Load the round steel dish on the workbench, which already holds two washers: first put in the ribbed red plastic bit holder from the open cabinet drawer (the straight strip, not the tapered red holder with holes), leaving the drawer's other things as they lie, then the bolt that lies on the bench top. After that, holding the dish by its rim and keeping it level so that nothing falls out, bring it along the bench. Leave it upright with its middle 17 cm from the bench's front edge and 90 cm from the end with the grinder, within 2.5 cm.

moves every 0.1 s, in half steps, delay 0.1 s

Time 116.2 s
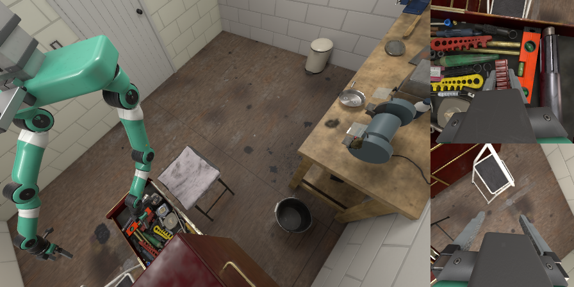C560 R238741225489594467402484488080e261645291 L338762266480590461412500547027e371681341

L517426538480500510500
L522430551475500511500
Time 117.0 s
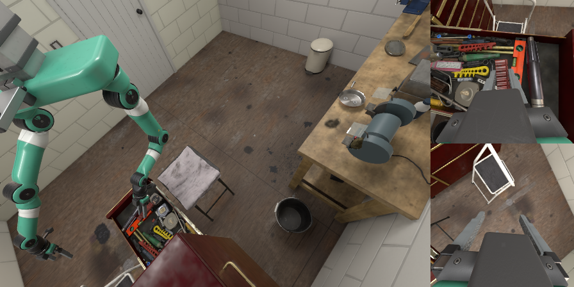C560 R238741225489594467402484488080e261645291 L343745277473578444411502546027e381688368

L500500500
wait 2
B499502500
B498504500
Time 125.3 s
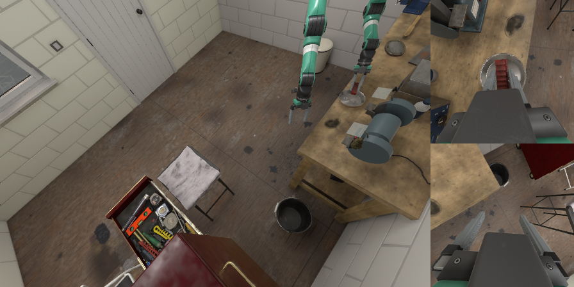C560 R570741400492594466403484479080e586645468 L668758454487585449413515547027e694686540

L500570471511510478500
L501564486
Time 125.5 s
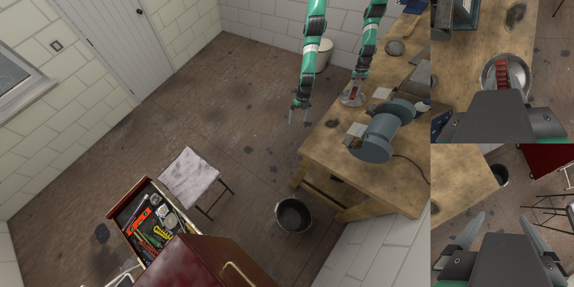C560 R570741400492594466403484479080e586645468 L668766450493588453417520551027e690683532

L499554496503502495500
L500542502
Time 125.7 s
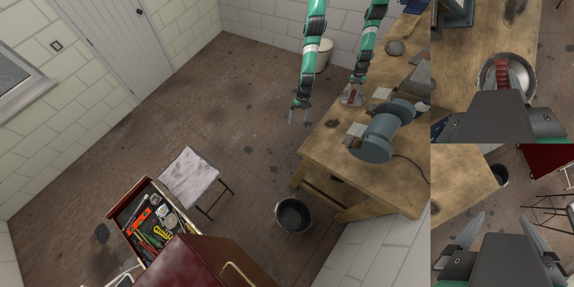C560 R570741400492594466403484479080e586645468 L668769450494588454417521552027e688680526

L500530502502500500510
L500516500500500500509
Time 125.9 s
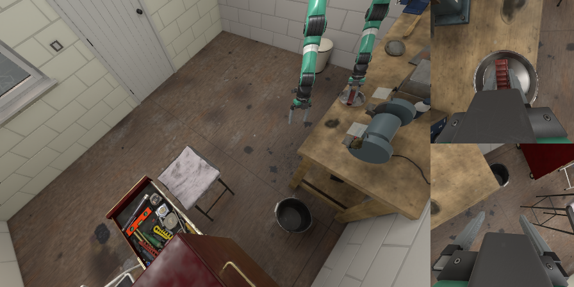C560 R570741400492594466403484479080e586645468 L668772450494589454417521552027e687678523

L502506500
hold
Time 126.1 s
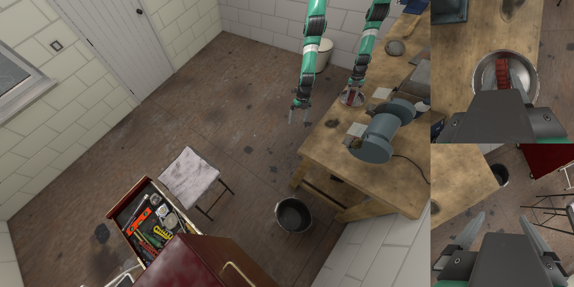C560 R570741400492594466403484479080e586645468 L668773450494588454417521552036e687677522

hold
hold
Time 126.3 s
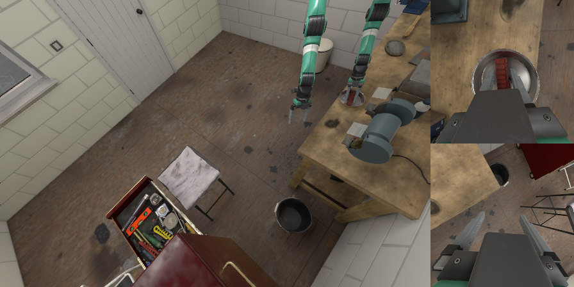C560 R570741400492594466403484479080e586645468 L668773450494588454417521552036e687678522

L500490502
L501476506
L502456513
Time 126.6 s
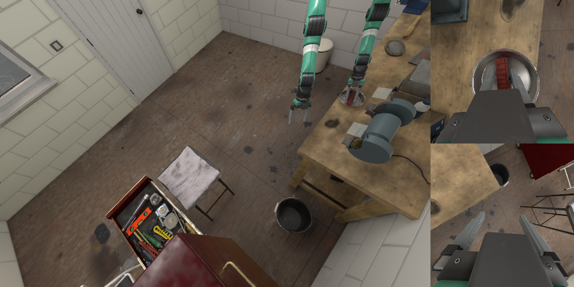C560 R570740400492594466403484479080e586645468 L668772450494589454417521552036e688679525

L507444524502500502500
L521454549501500506500
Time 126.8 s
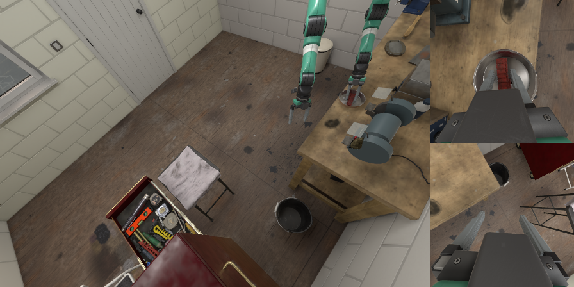C560 R570740400492594466403484479080e586645468 L668767452493589454417521552036e690682531

L537474579502498511500
L549492602502498513500
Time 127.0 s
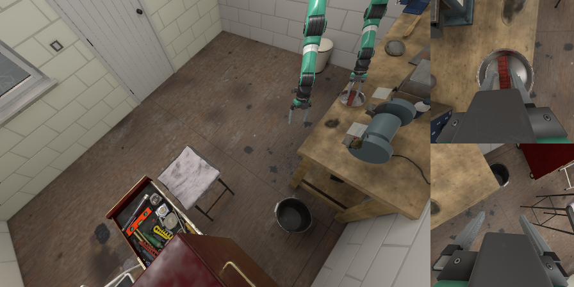C560 R570740400492594466403484479080e586645468 L671763458491589455416518552036e694685540

L551500608501498515500
L551502608501498515500
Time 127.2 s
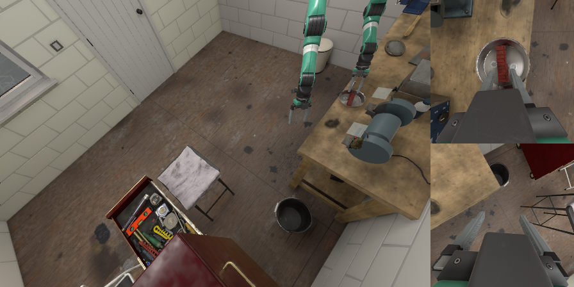C560 R570740400492594466403484479080e586645468 L676763468487588455415514551036e697687551

L552504606501498515500
L549502600501498515500
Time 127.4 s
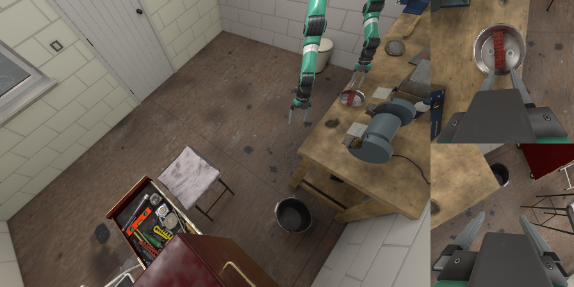C560 R570741400492594466403484479080e586645468 L681763478484588455414510551036e700688562

L545502591502498513500
L533502568500498510500
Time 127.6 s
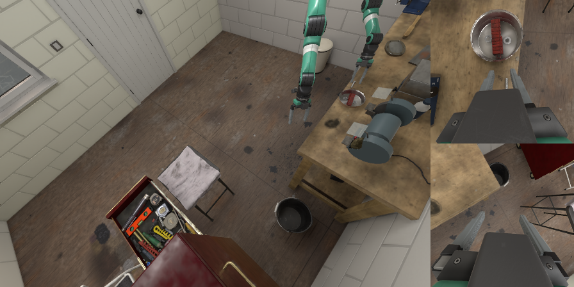C560 R570741400492594466403484479080e586645468 L685763486480587456414506550036e700687570

L521502545
L510500520
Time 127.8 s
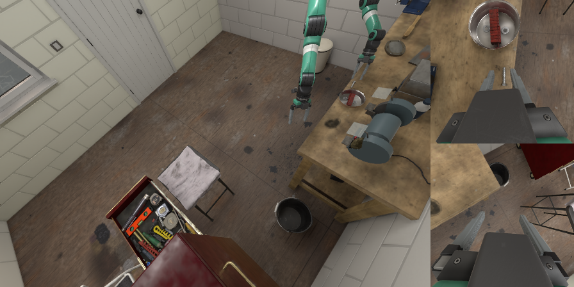C560 R570741400492594466403484479080e586645468 L687763490478587455413504550036e698686575

hold
L502500502502500500500
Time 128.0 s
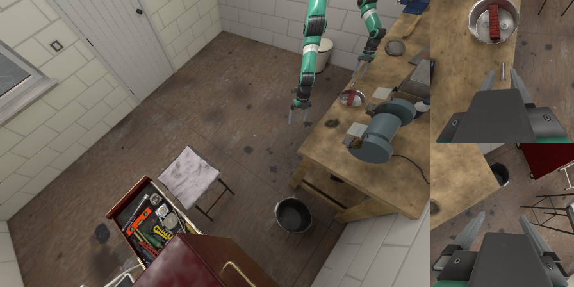C560 R570741400492594466403484479080e586645468 L688763492478587455413504550036e698686576

hold
L500500500
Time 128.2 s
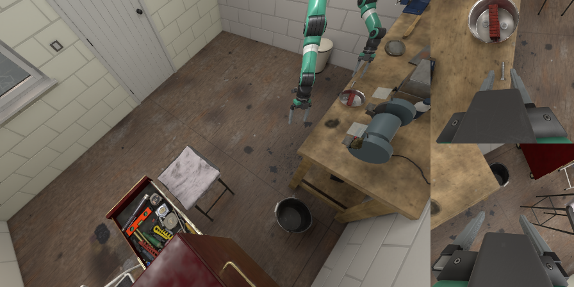C560 R570741400492594466403484479080e586645468 L688763492478587456413503550036e698686575

L498502498
L499508496502502500500
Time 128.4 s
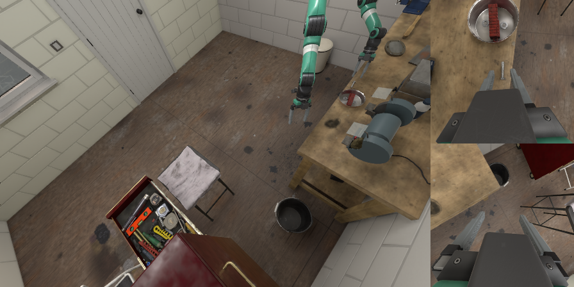C560 R570741400492594466403484479080e586645468 L688763492478587456413503550036e698686575

L497518493504506499500
L496536489509510498500
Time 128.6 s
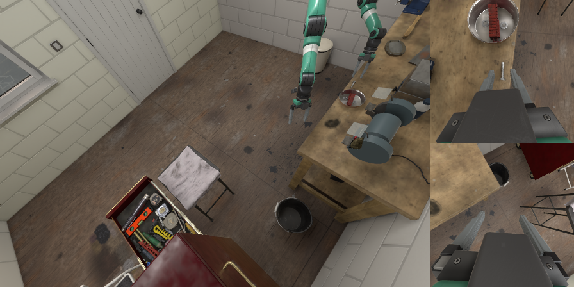C560 R570741400492594466403484479080e586645468 L688764492477587457414503550036e698686574

L493552486511514496500
L495556487511514498500
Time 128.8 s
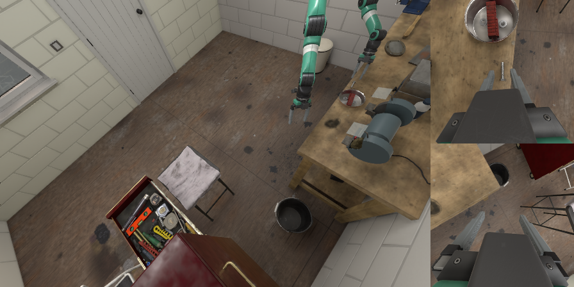C560 R570741400492594466403484479080e586645468 L687769491476589461416502554036e698687569

L496552491509510498500
L499540496
